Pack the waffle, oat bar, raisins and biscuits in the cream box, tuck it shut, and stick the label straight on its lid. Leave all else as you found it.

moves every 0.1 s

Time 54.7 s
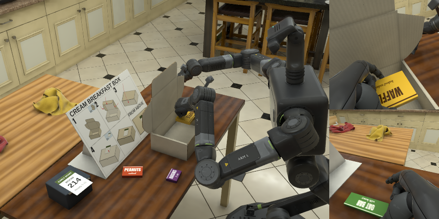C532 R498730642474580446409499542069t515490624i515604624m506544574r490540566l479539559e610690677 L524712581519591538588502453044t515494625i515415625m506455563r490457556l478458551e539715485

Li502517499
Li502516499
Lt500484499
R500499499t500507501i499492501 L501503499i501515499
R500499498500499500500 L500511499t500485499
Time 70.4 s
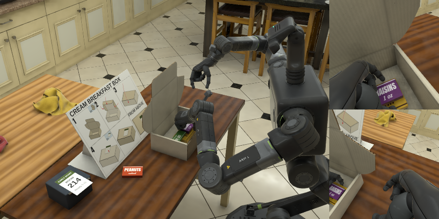C532 R541704630498587451410519539035t515512624i515581626m507543574r490540566l478539559e634671679 L524733587517593534588501453042t515493624i515417625m506456570r490458560l478460555e543721486

L501478498t500503500m500500505r500500502l500500503e491488504
L500466496t500496500l500500502e488482504
L498456492r500500502e486477505
L495454484501496500500m500500501r500500502l500500501e488478500
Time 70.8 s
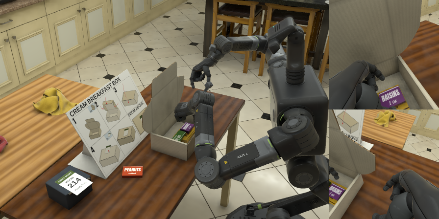C532 R541704630498587451410519539035t515512624i515581626m507543574r490540566l478539559e634671679 L523720586517592534588502453041t515492624i515416625m506456574r490458562l478460558e539715487

L489460473502491499500l501500501
L484471464503486498500r500500502
L481481459503483498500
L481488458504482498500l500501501
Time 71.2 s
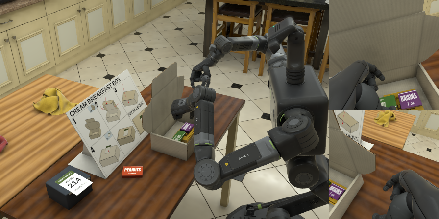C532 R541704630498587451410519539035t515512624i515581626m507543574r490540566l478539559e634671679 L517710572511591541596501471040t515491624i515416625m506456574r490459564l479460559e537711481

L480490458504482498500r500501501
L482491463504485498500
L487493471502488499500r500501501
L493496482501493499500
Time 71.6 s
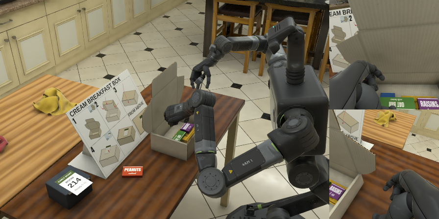C532 R541704630498587451410519539035t515512624i515581626m507543574r490540566l478539559e635671679 L510707559505588546599500490040t515491624i515416625m506456574r490460565l478461559e539712471

L497497492500496500500
L499499497500499500500
L500499499
L501499499
R500498498
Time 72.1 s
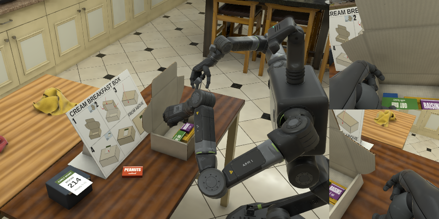C532 R541704630498587451410519539035t515512624i515581626m507543574r490540566l478539559e635671679 L509706558504588547600500492040t515491624i515416625m506456574r490460566l478461559e539712470

R501493498e500496500 L502493499e502497502
R501485499e501489500 L502485499e506493506
R502476499501500501500e502481500 L502476499500500501500e510487508
R502471499e500479500 L502471499e511483509
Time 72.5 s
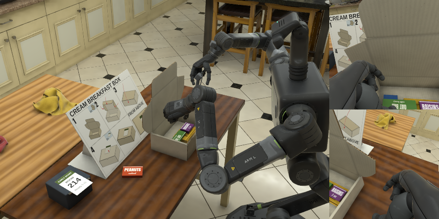C532 R541698630497587452410518539035t515512624i515581626m507543574r490540566l478539559e635667679 L510700558504588546600501491040t515491624i515416625m506456574r490460566l478461559e541709472

R502468498e499479500 L501468499e510479509
R501471499e498481500 L500472499e510479508
R500475499e499482499 L500475499e510480506
R500477499e499482499 L500477499e510481504
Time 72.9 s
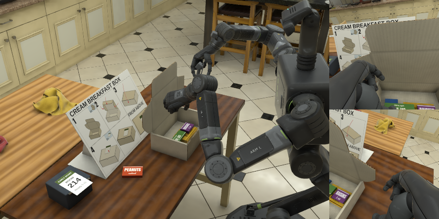C532 R542687630497588452410519539035t515512624i515581626m507543574r490540566l478539559e634660679 L510689558503589546600501491040t515491624i515416625m506456574r490460566l478461559e544701476

R500477498e499482499 L500478499e510481504
R500477499500500500500e499482499 L500478499e510481505
R499478499e499482499 L500478499e510482506
R500482499e500483499 L500482499e511485506
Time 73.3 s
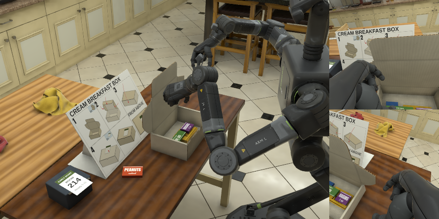C532 R541678630497587452410519539035t515512624i515581626m507543574r490540566l478539559e633653679 L510681558503589546600501492040t515491624i515416625m506456574r490460566l478461559e548693477

R500489499e500488499 L500489499e511493507
R500496499500500499500 L500497499500500499500e507500506
hold
hold
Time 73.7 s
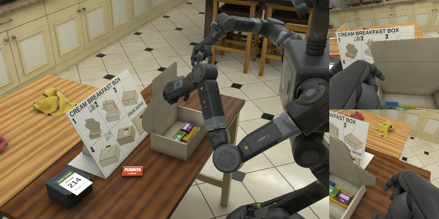C532 R541677630498587451410520539035t515512624i515581626m507543574r490540566l478539559e633650678 L509680558504589546600500491040t515491624i515416625m506456574r490460566l478461559e551692479

hold
L501498499
B500501499
B496505491
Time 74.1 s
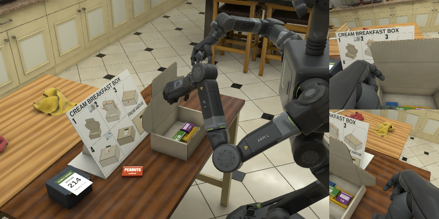C532 R541677630498587451410520539035t515512624i515581626m507543574r490540566l478539559e633651678 L510680559504589546600500491040t515491624i515416625m506456574r490460566l478461559e551692480

B489514475
B481524457
B475533443
B471539435
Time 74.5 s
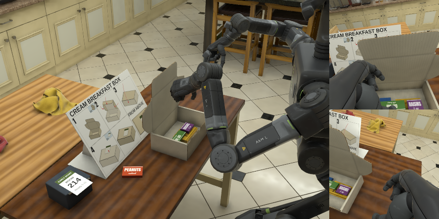C532 R560677629492587452416519550035t515512624i515581626m507543574r490540566l478539559e653650668 L519679562510589545598500479040t515491624i515416625m506456574r490460566l478461559e550692478

B469541431
B470540432
B474535440
B480528453
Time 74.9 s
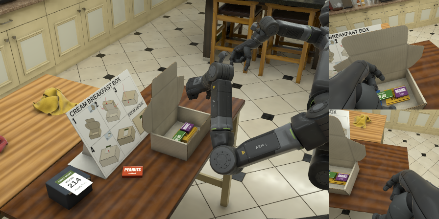C532 R586677622483587455426519565035t515512624i515581626m507543574r490540566l478539559e685651644 L534679564518588543592500461040t515491624i515416625m506456574r490460566l478461559e549692477

B487518469
B495507488
L498501503500500500500
hold
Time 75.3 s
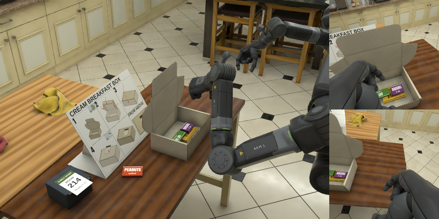C532 R590677621482587455429520567035t515512624i515581626m507543574r490540566l478539559e693651635 L536680565520588542591500458040t515491624i515416625m506456574r490460566l478461559e548692477

hold
hold
hold
hold
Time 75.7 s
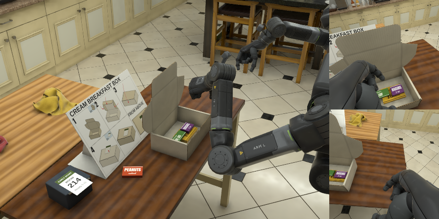C532 R590677621482587455428519567035t515512624i515581626m507543574r490540566l478539559e693651635 L536679565520588542591500458040t515491624i515416625m506456574r490460566l478461559e548692477

hold
hold
R500499499
Lt500503501i501496501m500500506r500500502
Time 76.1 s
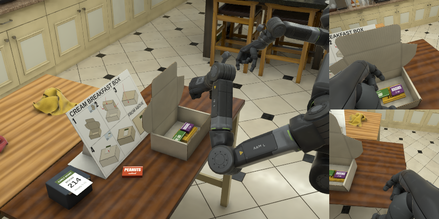C532 R590677621482587455429520567035t515512624i515581626m507543574r490540566l478539559e693650635 L536680565520588542591500458040t515491624i515416625m506456574r490460566l478461559e548692477

Lt500509501i503489501m499495524r500503513l501502506
Lt500516500i505486500m498470544r498486542l501498529
Lt501517498i505486499m498447543r496451554l497472547
Lt501513498i503489498m499449526r496434540l492443539
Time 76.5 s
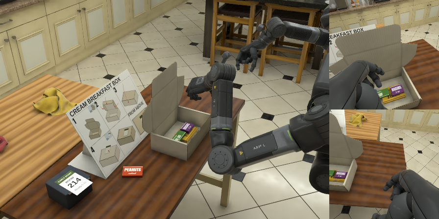C532 R590677621482587455428519567035t515512624i515581626m507543574r490540566l478539559e693651635 L536680565520588542591500458083t515508624i520399625m504420623r488434618l477451600e548692477

Lm500470508r499446514l492442517
Li501497499m500483500r501478500l497460496
Lr501491498l500485495
Ll500492496
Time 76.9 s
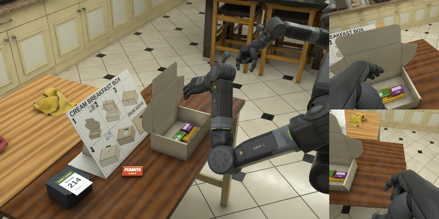C532 R590677621482587455428519567035t515512624i515581626m507543574r490540566l478539559e693651635 L536680565520588542591500458096t515513623i521395625m504395625r488395622l472398604e548692477

Rt500497501i501505501m499500506r500500501
Rt500489501i502512501m498505523r499499515l501498506 Lr500499500
Rt500481500i504520500m498529544r497515543l501502529
Rt500480498i502519498m499551544r496547553l497527547
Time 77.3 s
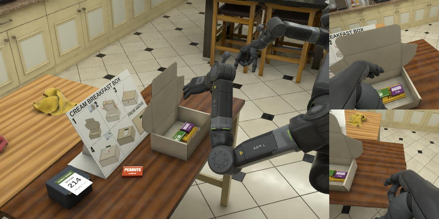C532 R590677621482587455428519567064t515498625i519599626m506555609r489543596l481536577e693651635 L536680565520588542591500458096t516513623i521395625m504394625r487393621l472396602e548692477

Rt500486498i502511498m500557528r498560539l492557539
Rm499539507r500552514l492558517
Ri502502499m499518499r501523500l497541496
Ri501501500r500512498l500516494
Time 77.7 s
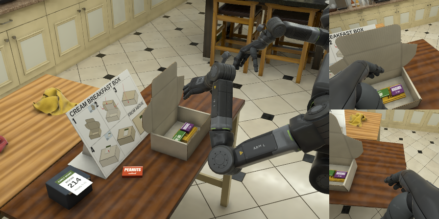C532 R590677621482587455428519567096t515488623i520603625m504605625r488602622l472599605e693651635 L536680565520588542591500458096t516513623i521395625m504394625r487393621l472396602e548692477

R498498499t500503501i501497501m500496500r500499499l501488503 L498499497t499497501i500504501m500504500r500504500l500502501
R489497501t500508501i501492500m500489500r500492500l500495503 L490497493500499500500t499491502i500509501m500510501r500509500l501506503
R476497503t500513501i500488500m500487500r500488500l500496502 L480495487501497500500t500489501i500511500m500513500r500512500l501508504
R460496506t500513500i500489499m500488500r500489500l500498501 L466492479501494500500t500489500i500508499m500512500r500512500
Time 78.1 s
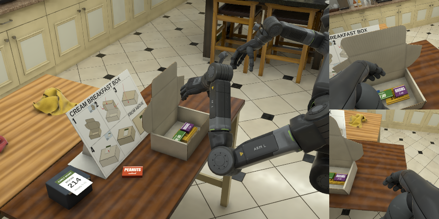C532 R585676622481587455428520567080t515499625i521593625m504594625r488594622l472594607e687655637 L532678562519588543592500460082t515503625i521407626m504405625r487404622l472402606e548691475

R448495507t500511500i500490500m500488500r500489500l501489502 L457490473501493499500t500489500i500508499m500512500r500512500l500505503
R442495507t500512500i500487500m500488500r500488500l500487501 L453486467502492499500t500489500i500511500m500512500r500512500l500507503
R441495505t500513500i500487500m500488500r500488500 L455484466502493499500t500487500i500513500m500512500r500512500l500509503
R443496504502500502500t500511500i500489500m500489500r500489500 L454486469502493500500t500489500i500512500m500512500r500512500l500512502
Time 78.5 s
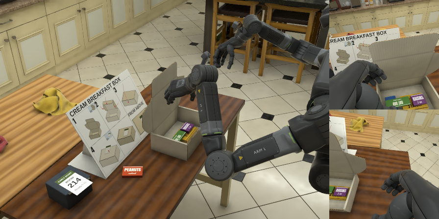C532 R562675625482587455428520567051t515513624i521578625m504580625r488580622l473578610e662664638 L513673550515587547595500469055t515489624i521419625m504420625r488419622l473412609e544688467

R443496503503500505500t500508500i500495500m500495500r500495500l499501499 L451490473501493500500t500490500i500505500m500505500r500505500l500512500
R443498503504501507500t500503500i500497500m500497500r500497500l500499500 L448496478501493500500t500497500i500505500m500504500r500505500l500509499
R442498502505501509500t500498500i500500501m500501500r500499500l500498500 L445500482501495500500t500498500l500502499
R443500502506501509500t500504499i500496500m500498500e461500488 L445504487t500501500i500501500m500501500l500502500
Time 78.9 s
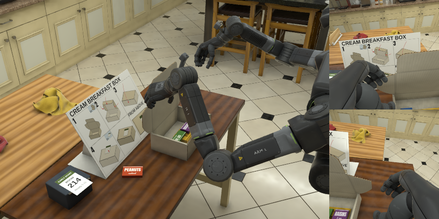C532 R540674626475587459427510567044t515517624i521575626m504576625r488576622l473577609e642666634 L493673542512586549597499477043t515483624i521426625m504425625r488425622l473422609e541684462

R446501501505501509500t500502500i500499500m500499500 L447506489t500493499i500503499m500503499l500501500
R456503500504501508500t500507499i500497499m500498500 L458508493500499501500t500498500i500501500m500501500
R470504498503501506500t500500501i500502500m500500501 L471509497t500495500i500503500m500502500
R486503499502501504500t500499500m500500501 L487506500t500501500i500499500m500499500
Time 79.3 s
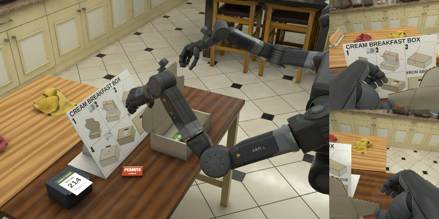C532 R523676626467587463427501568038t515521624i521573625m504574626r488575622l473577609e631666629 L477676540512586549597499477037t515479624i521427625m504427625r488425622l473423609e539680463

Ri500502500m500501500 Li500499500m500499500
R501499500m500500499
hold
hold
hold
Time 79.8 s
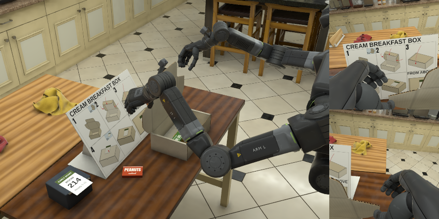C532 R523676626466587464427500569040t515519624i521574625m504574625r488575622l473577609e630667629 L477676540511587549597500478040t515481624i521426625m504426625r488425622l473423609e539680463

hold
L501498500
hold
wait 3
Re495509494
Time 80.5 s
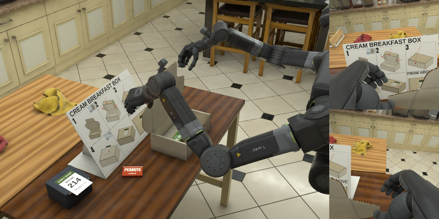C532 R523676626466587464427500569040t515519624i521574625m504574625r488575622l473577609e630667629 L477676540511587549597500478040t515481624i521426625m504426625r488425622l473423609e539680463

Re490517488
Re487522484
Re486521483
Re485520482
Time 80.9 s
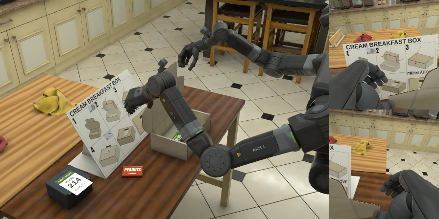C532 R523676626466587463427500569040t515519624i521574625m504574625r488575622l473577609e626674624 L477676540511587549597500478040t515481624i521426625m504426625r488425622l473423609e539680463

Re484519480
Re486515482
hold
hold
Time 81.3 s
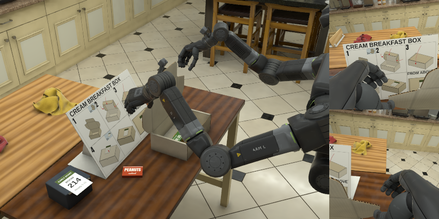C532 R523676626466587463427500569040t515519624i521574625m504574625r488575622l473577609e621680617 L477676540511587549597500478040t515481624i521426625m504426625r488425622l473423609e539680463

hold
R499505497t500502500i500498500m500499500r500497500l500498500 L503506504t500498500i500502500m500502500r500502500l500503500
R496512494t500505500i500496500m500496500r500494500l500496500 L504513508t500495500i500504500m500505500r500505500l500506500
R494518492i500496500l500496500 L505517511i500504500r500505500
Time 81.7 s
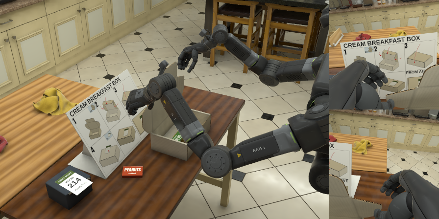C532 R522679625466587463427500568035t515522624i521572625m504572625r488571622l472574609e622681617 L478680542511587549597500477034t515478624i521429625m504429625r488428622l472427609e540681464

R494517493t500504500i500496500m500496500r500494500l500496500 L504516510t500496500i500504500m500505500r500505500l500505500
R495517493t500503500i500496500m500496500r500494500l500495500 L503516510t500497500i500504500m500505500r500505500l500505500
R495515493t500503500i500496500m500496500r500494500l500495500 L503516509t500497500i500504500m500505500r500505500l500505500
R496511494t500504500i500496500m500496500r500494500l500495500 L503512506t500497500i500504500m500505500r500505500l500505500
